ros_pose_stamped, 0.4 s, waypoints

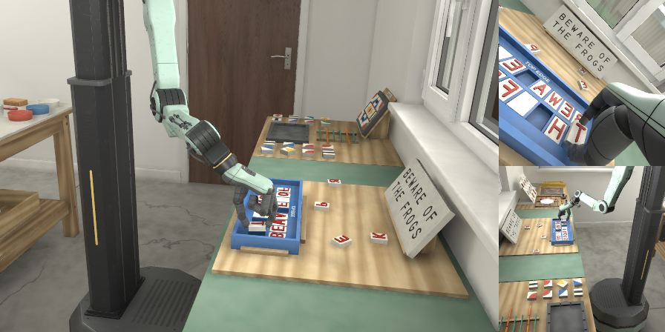R 477 -414 68, 11 -8 -99, 99 4 10, 24, tips 19 26 148, 20 84 150, 8 54 75, -13 51 67. Base. Camera 599 -1521 614, -13 93 -33, 99 15 3
pose: {position: {x: 0.4772, y: -0.4138, z: 0.0682}, orientation: {x: 0.692, y: 0.718, z: 0.006, w: 0.067}}
gripper: {position: 0.0242}
thumb: {thumb_x: 0.0193, thumb_y: 0.0256, thumb_z: 0.1483}
index: {index_x: 0.0198, index_y: 0.0838, index_z: 0.1496}
middle: {middle_x: 0.0083, middle_y: 0.0541, middle_z: 0.0753}
ring: {ring_x: -0.0134, ring_y: 0.0513, ring_z: 0.0672}
base: {forward: 0.0000, left: 0.0000, turn_left: 0.000}

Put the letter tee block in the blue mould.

pose: {position: {x: 0.4750, y: -0.4177, z: 0.0651}, orientation: {x: 0.697, y: 0.714, z: -0.001, w: 0.069}}
gripper: {position: 0.0092}
thumb: {thumb_x: 0.0200, thumb_y: 0.0356, thumb_z: 0.1466}
index: {index_x: 0.0206, index_y: 0.0757, index_z: 0.1485}
middle: {middle_x: 0.0083, middle_y: 0.0533, middle_z: 0.0759}
ring: {ring_x: -0.0133, ring_y: 0.0505, ring_z: 0.0678}
base: {forward: 0.0000, left: 0.0000, turn_left: -0.001}
